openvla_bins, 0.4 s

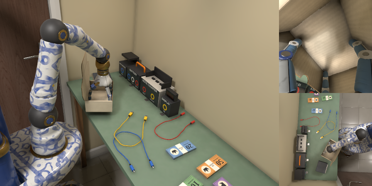R -199 26 1248, -6 85 52, -57 -45 68, 138, tips 0 -77 147, 66 38 147, -67 39 147. Base. Camera 745, 6 -85 -52

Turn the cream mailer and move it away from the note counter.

116 133 134 133 79 97 255 128 127 128 128 128 128 128 128 128 128 128 128
